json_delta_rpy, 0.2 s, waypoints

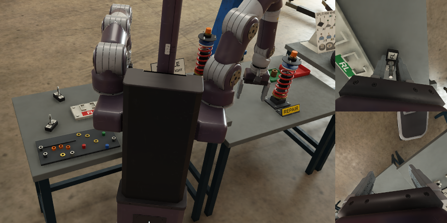R 270 -366 228, 0 0 -100, 0 100 0, 94. L 549 222 40, 0 0 -100, 100 5 0, 30. Base. Camera -939 -15 1013, 80 -1 -60, 6 -99 9

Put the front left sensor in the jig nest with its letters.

{"right": {"position": {"x": -0.4, "y": 0.0, "z": 0.1}, "rotation": {"roll": 0.0, "pitch": -0.1, "yaw": 0.0}}, "left": {"position": {"x": -29.4, "y": 19.0, "z": 17.1}, "rotation": {"roll": -0.2, "pitch": 0.1, "yaw": 3.3}, "grip": 0.24}, "base": {"forward": 0.0, "left": -0.1, "turn_left": 0.0}}
